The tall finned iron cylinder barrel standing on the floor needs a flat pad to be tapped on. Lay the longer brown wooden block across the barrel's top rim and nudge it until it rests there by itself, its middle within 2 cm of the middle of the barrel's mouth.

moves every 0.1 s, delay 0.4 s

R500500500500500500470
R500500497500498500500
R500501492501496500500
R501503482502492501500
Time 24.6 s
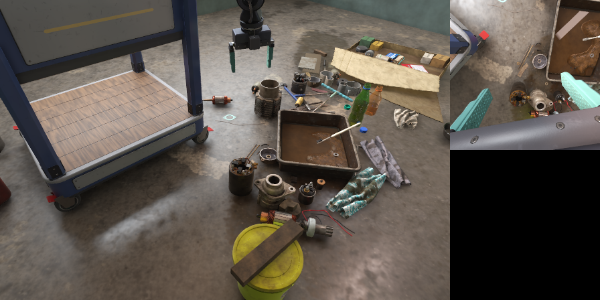C541 R521605474506599508598493517110e543425455

R502506471503487501500
R503509459504481502500
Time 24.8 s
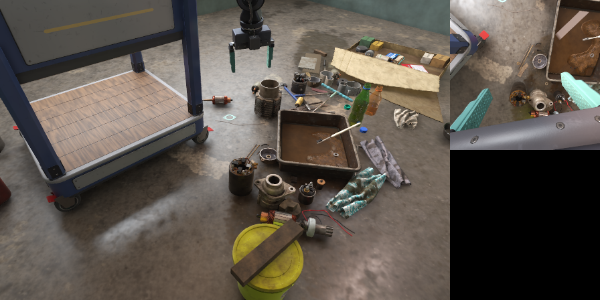C541 R521605474506599508598493518104e543425455

R503512449505475503500
R503513441507472504500
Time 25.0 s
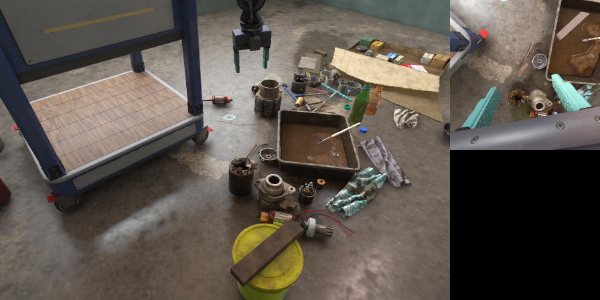C541 R521605472505599509597493521080e542425452

R502514437507470505500
R502514433507469506500
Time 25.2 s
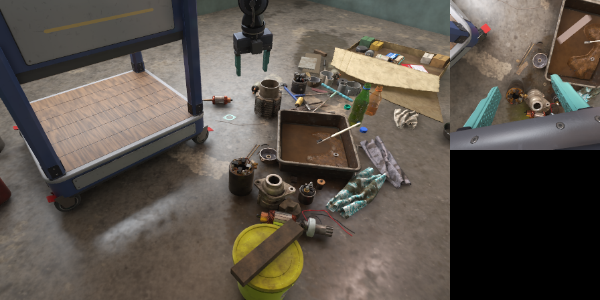C541 R521607466503599512595493531080e539425444

R502515433506469507500
R502515432506469507500
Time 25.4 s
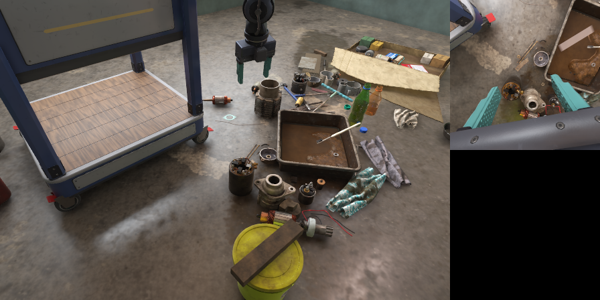C541 R522609457499599516589494545080e533427432

R502516433505470507500
R502516433504470507500e459534464
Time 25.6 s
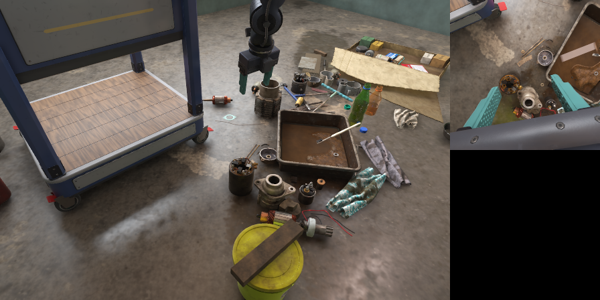C541 R522611446492598519579494560080e522430418

R502517433503470507500e472534478
R502518433502469507500e481534487
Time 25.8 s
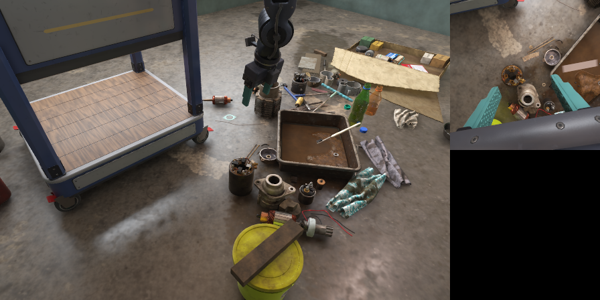C541 R523614434484597520567495574080e512435406

R503518433501469506500e489533495
R504519433499469505500e494532499
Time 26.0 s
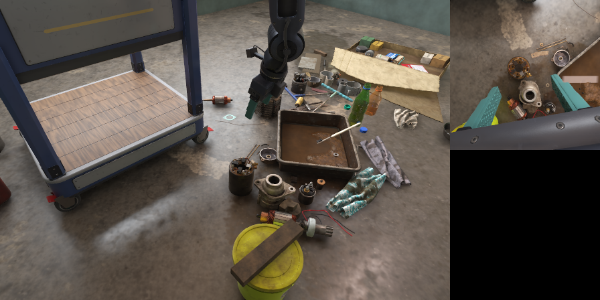C541 R523617423477595520553495585080e504440399

R503520432499470504500e497532502
R504521432498470503500e498533504
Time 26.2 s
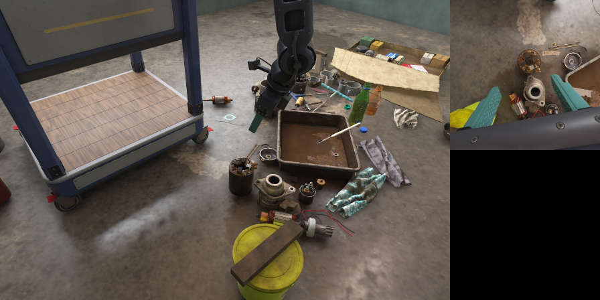C541 R523620412470594517537496593080e500446396

R505522432498469502500
R505523433498469502500
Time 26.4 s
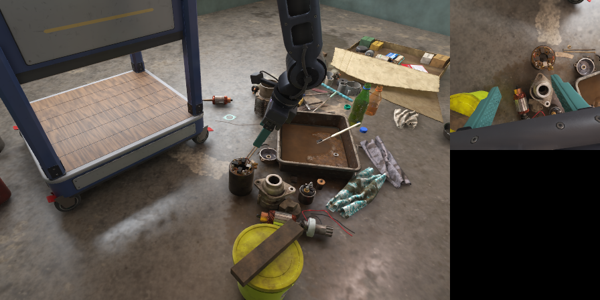C541 R524623400464593511520496598080e498452395

R506524434498469502500
R507525435498469501500
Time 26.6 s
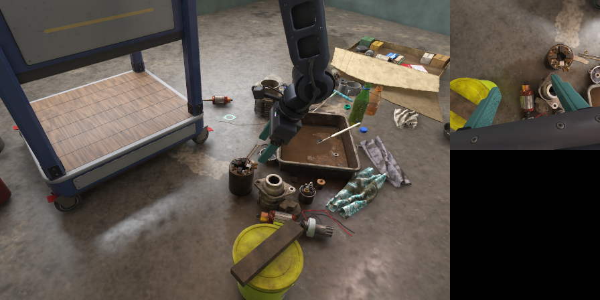C541 R524626388461592504503497600080e497458395

R507527436497470501500e494542509
R506526441497472501500
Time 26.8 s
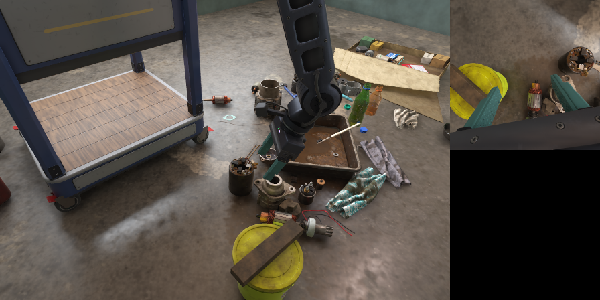C541 R525630377460591496485497599080e497464396

R505524449497475502500
R505519461497480501500
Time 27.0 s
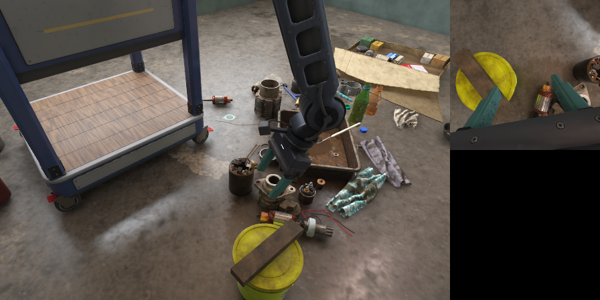C541 R526634366460591489467498595080e496470397

R505515472497485501500
R504509483498491500500
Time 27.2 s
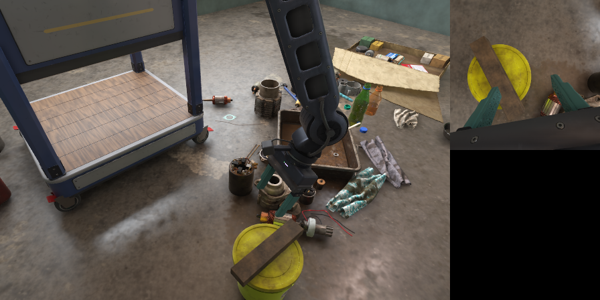C541 R527639355462590481452498588080e494478399

hold
hold
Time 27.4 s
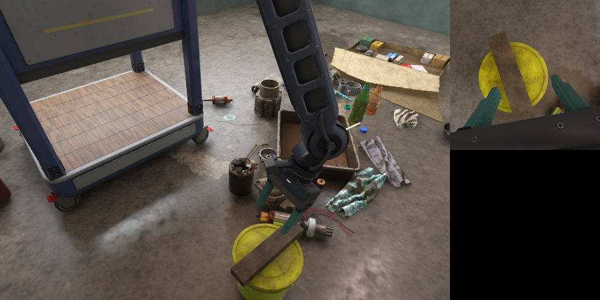C541 R527642347463590475441498581080e493484400

hold
hold
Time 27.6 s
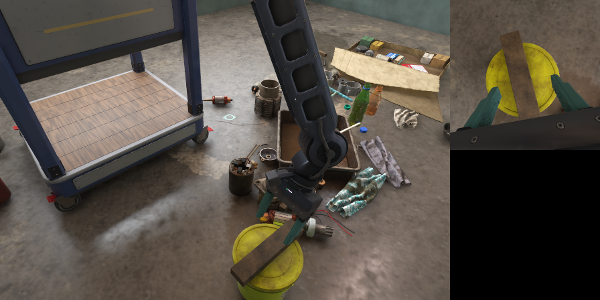C541 R528645344465589472436499577080e493488402

R499505499
R498511498
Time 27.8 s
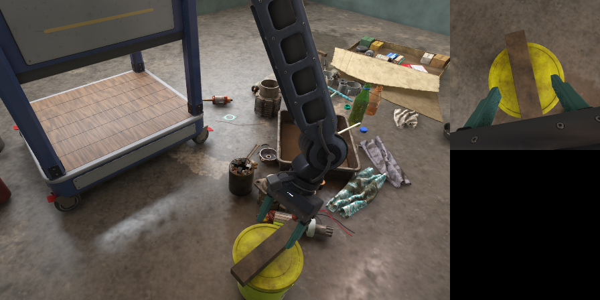C541 R528645343465589471435500576080e493488402

R497521495
R496528493
R496531493499499499500
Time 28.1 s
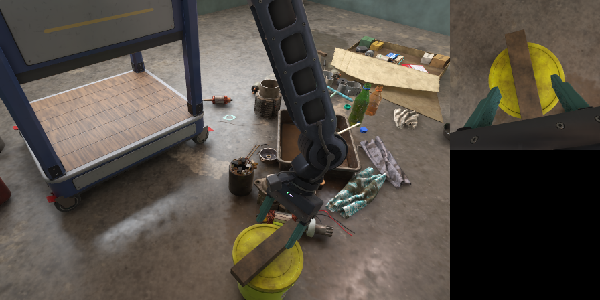C541 R528645343465589471435500576080e493488402

R496529495
R497522496
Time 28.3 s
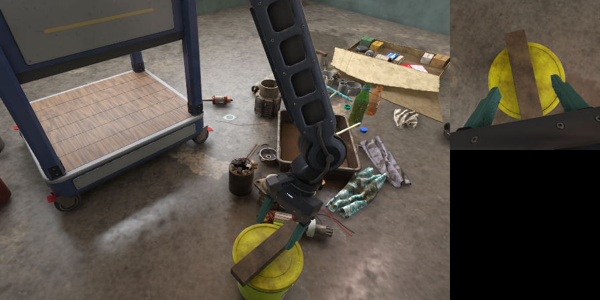C541 R528647343465589471435500576080e492492404

R497515497500500500460
R498509498500500500460
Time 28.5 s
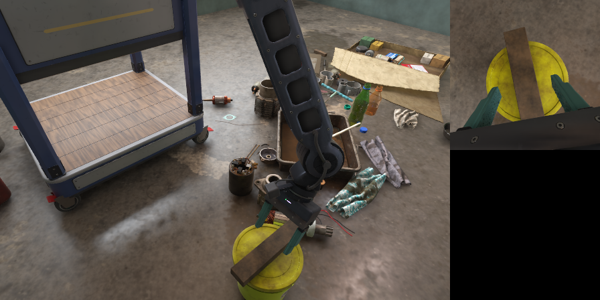C541 R527652341465589471435499576080e490501407

R500505499500500500460e503510510
R501502500e505504508
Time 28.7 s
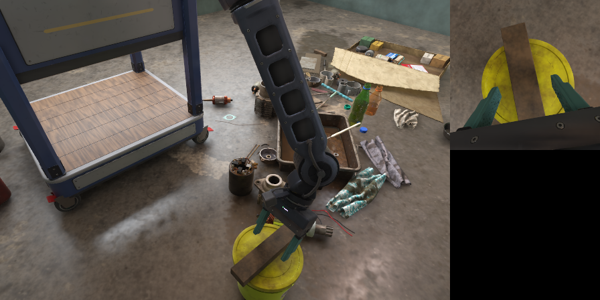C541 R526657341466589470435500576080e489507410

hold
R500500500500500500460
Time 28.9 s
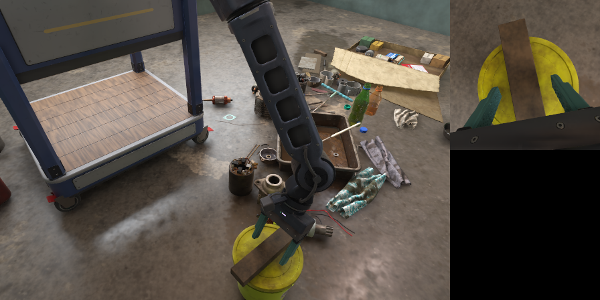C541 R526659340466589470435500576080e488511412

R500500500500500500460
R500500500500500500490
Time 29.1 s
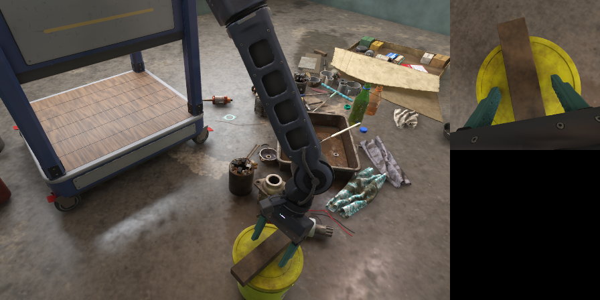C541 R526660340466589470435500576072e489512414

R500500500500500500490
R500500500500500500490
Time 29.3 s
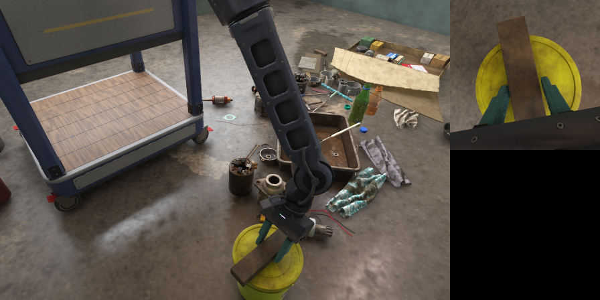C541 R526660340466589470435500576043e489512414

hold
hold
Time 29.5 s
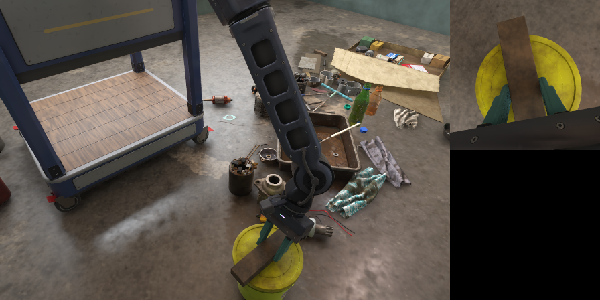C541 R526660340466589470435500576043e489512414

R500495500
R500488500
R500475501
R501464504500499500500
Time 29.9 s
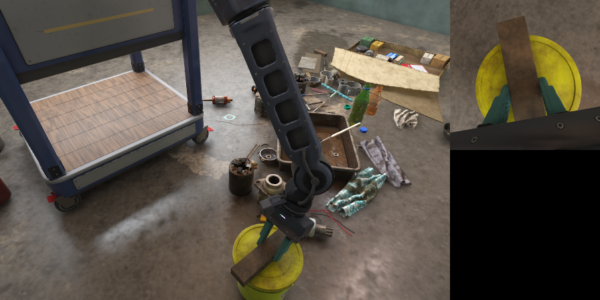C541 R526660340466589470435500576043e489512414

R502455514500496500500
R503451526500493501500
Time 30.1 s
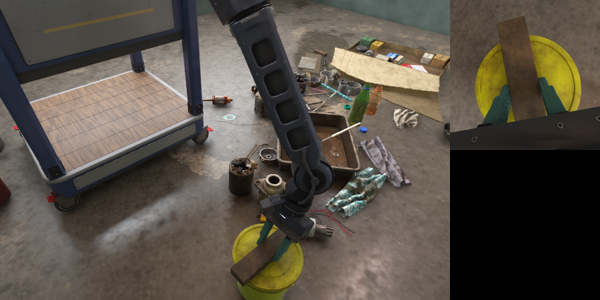C541 R526659340466589470435501576043e490509413

R504457541500490501500e538423497
R506467554501488501500e542435511
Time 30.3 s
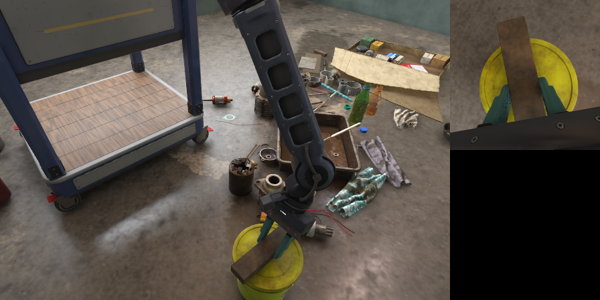C541 R526654340467589470434501575043e493500408

R506478562501487501500e546450525
R508485566501485500500e550461538
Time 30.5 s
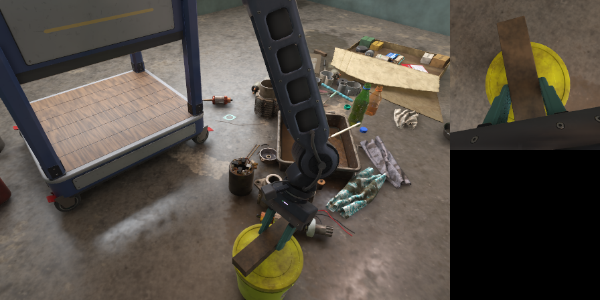C541 R527646344468589468432501573043e498486405

R508490567500484500500e552471548
R508494567500483500500e553479558
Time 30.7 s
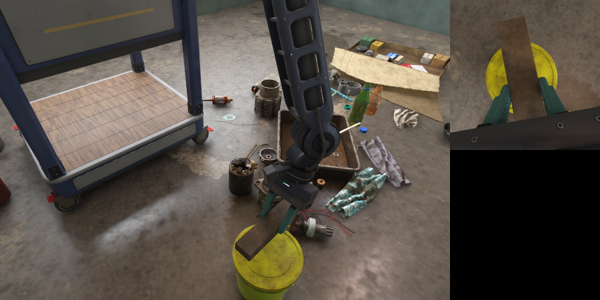C541 R527641349469589466428501570043e502479405

R508496567500483501500e553486568
R508497567500482501500e553492579
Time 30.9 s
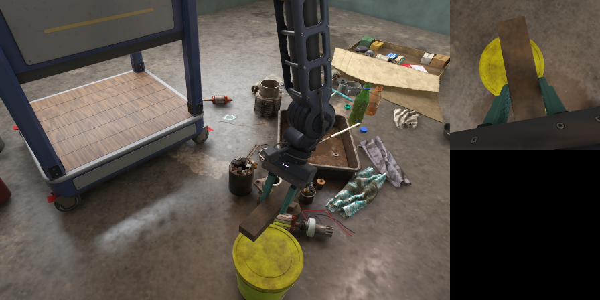C541 R529637363473589464421501562043e513467412

R508498567500481501500e549497586
R508499567500480501500e541499582
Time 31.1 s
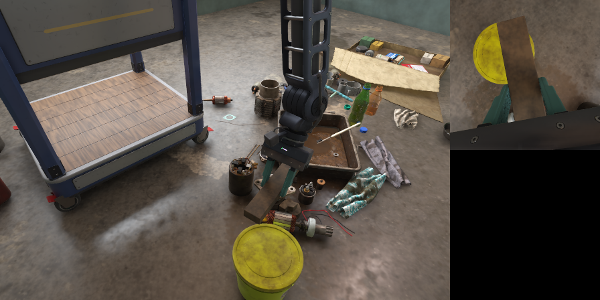C541 R531636374477589461416501554043e522463421

R508500567500479501500e528498561
R508500567500479500500e516495539
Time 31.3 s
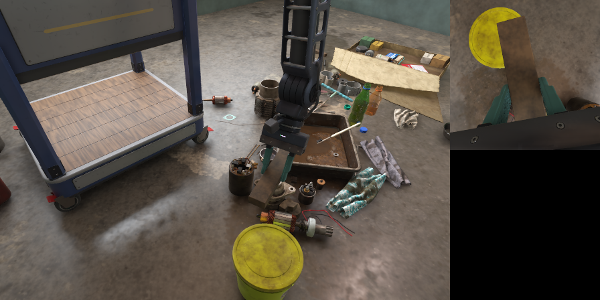C541 R532636385480589459410501544043e532461433

R509501567500479500500
R510502569501478500500
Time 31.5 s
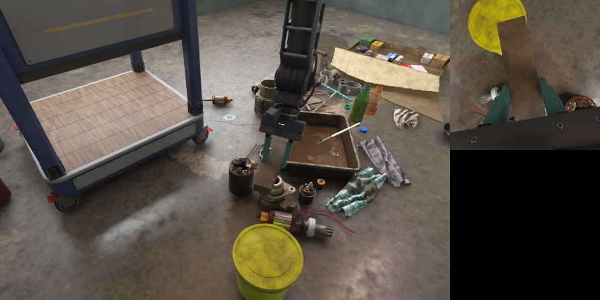C541 R533636397485589457406500534043e539461448

R510502569501478500500
R509502568501478500500
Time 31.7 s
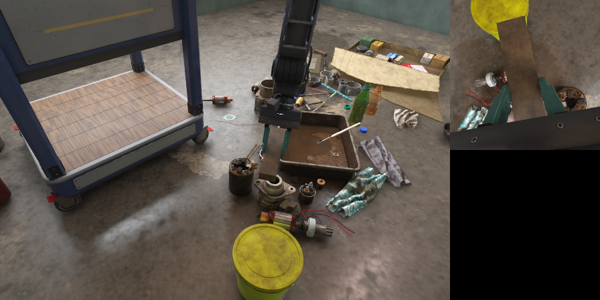C541 R535636408490589455402500522043e543460456

R509502568500478500500
R509502568500477500500
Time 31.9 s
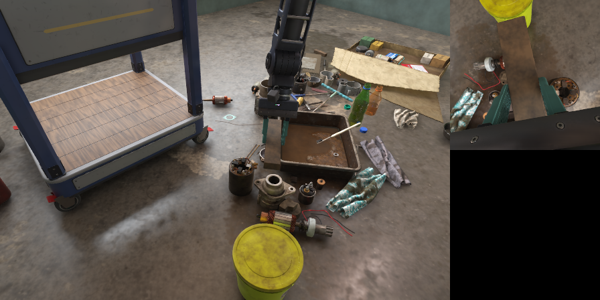C541 R536636420496589454400500509043e545459460

R510502568500477499500
R509503568500478500500
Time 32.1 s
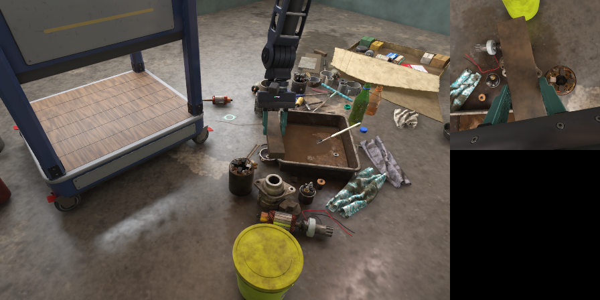C541 R538636431501589455400500496043e546459465

R509503569500478500500
R508503569500478500500
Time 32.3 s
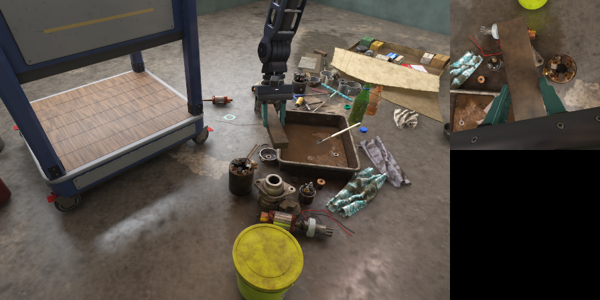C541 R539637440506589455401500486043e547459468

R508503569500479500500
R509504569500480500500
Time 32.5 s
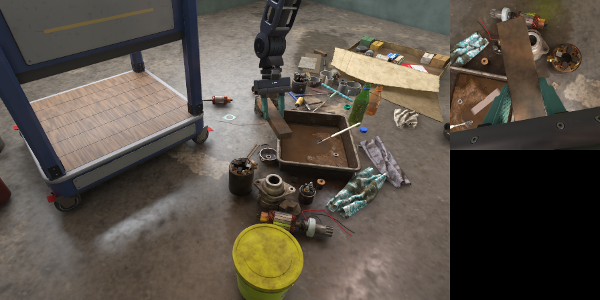C541 R541637454514589457405500470043e549461478

R509504569500480500500
R508505569500481500500
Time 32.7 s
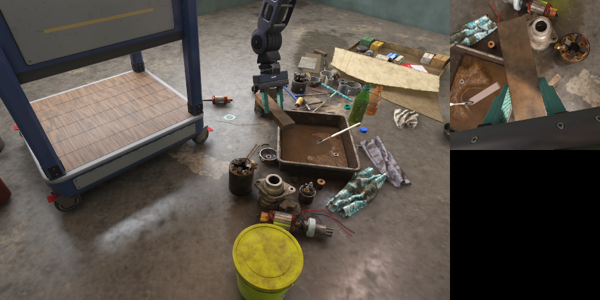C541 R543638466519589459409500458043e550462487

R508505569501481500500
R507505569501482500500
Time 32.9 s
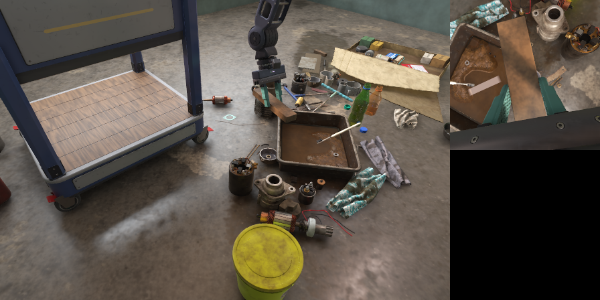C541 R544639478524589461415500447043e551463495

R507506568500483500500
R507507569500485499500
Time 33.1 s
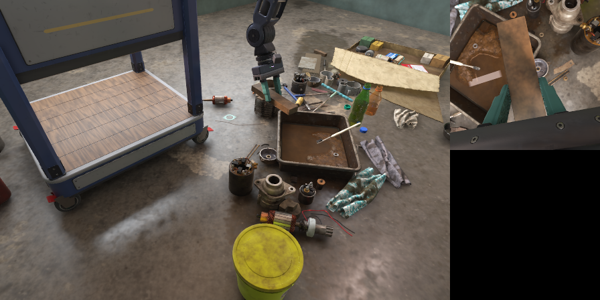C541 R546639489528589464422499438043e551464505

R507508568500486499500
R507508566500487500500
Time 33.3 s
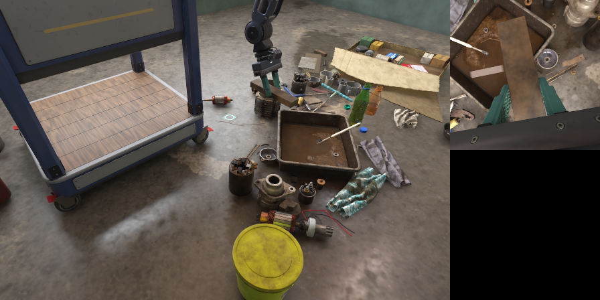C541 R547640501532589468429500429043e550465513

R507508559500489500500
R505508550500491500500
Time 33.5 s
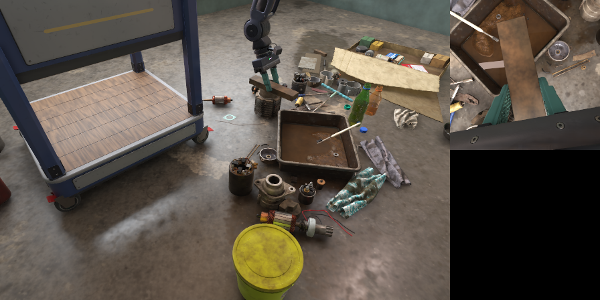C541 R548642512535589471436500423043e549466523

R504507537500494500500
R502505525500496500500
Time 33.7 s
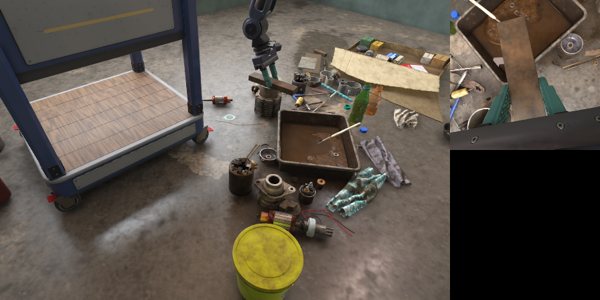C541 R550643524537589474442500418043e547467532

R501503514
hold
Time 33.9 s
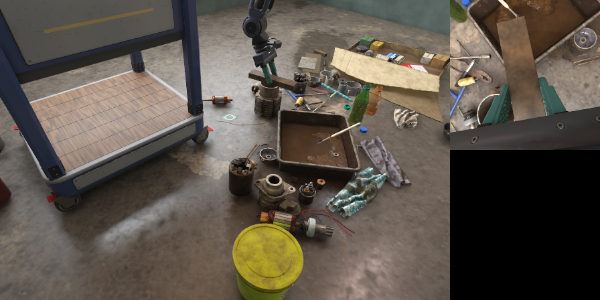C541 R551645533538589476447500415043e545468539

hold
hold
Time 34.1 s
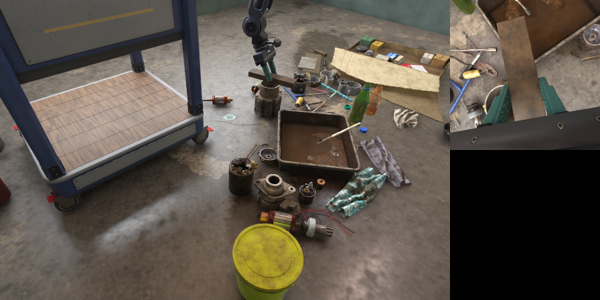C541 R551646538539589477449500414043e544469543

hold
R501500504
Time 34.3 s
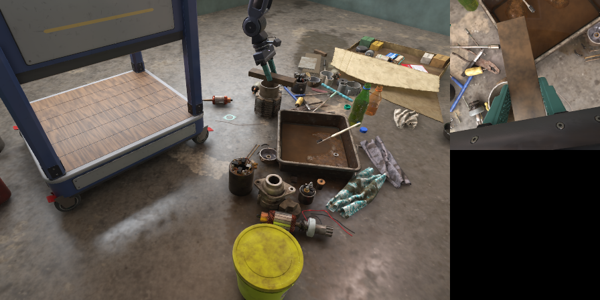C541 R551646540539589477450500413043e543470544

R501502510
R501506519
R502511525501500500500
R502516528
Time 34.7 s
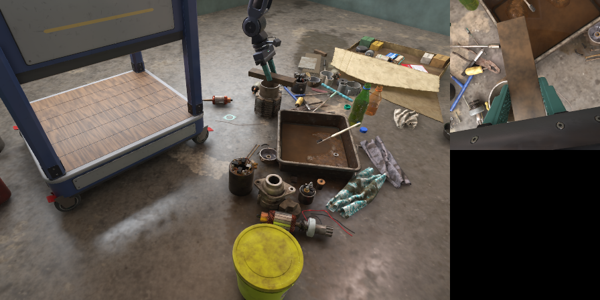C541 R551646540539589477450500413043e543470544

R502521526
R501521519
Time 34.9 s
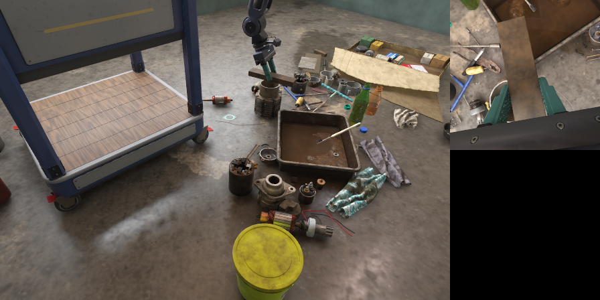C541 R551647542539589477450500413043e542471546

R501518512
R500514506
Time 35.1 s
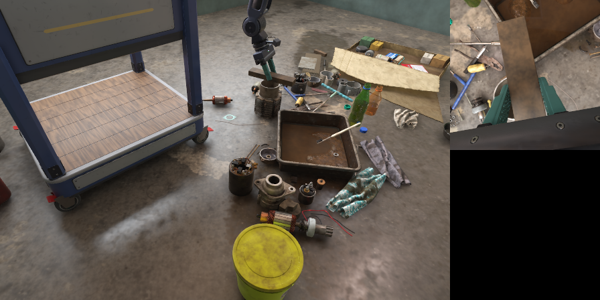C541 R552649546539589477450500413043e541473549

R500511502
hold
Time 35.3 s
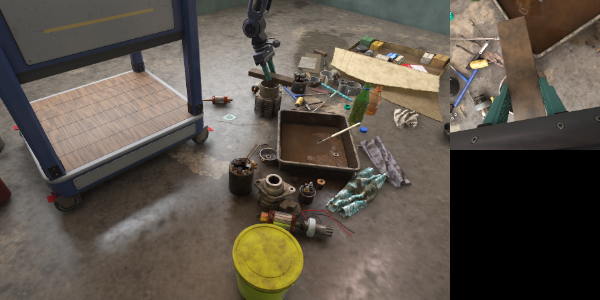C541 R552652549539589478450500413043e540475550

R500503500
hold
